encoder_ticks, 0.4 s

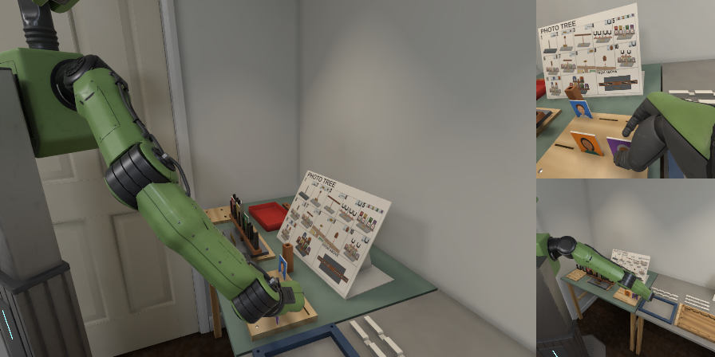R joints -43 55 50 45 112, 190 -565 73, 38 57 -73, 78 -62 -8, 14, tips 15 26 125, 15 67 125, 6 43 74, -10 40 66. Torso joints 833. Base. Camera -323 -871 558, 82 51 -28, 52 -85 -3
1563,2678,2616,2564,3326,14,15,26,125,15,67,125,6,43,74,-10,40,66,833,0,0,2048

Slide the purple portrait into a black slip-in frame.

1564,2678,2615,2566,3326,5,15,32,125,15,62,125,6,44,74,-10,40,66,833,0,0,2048
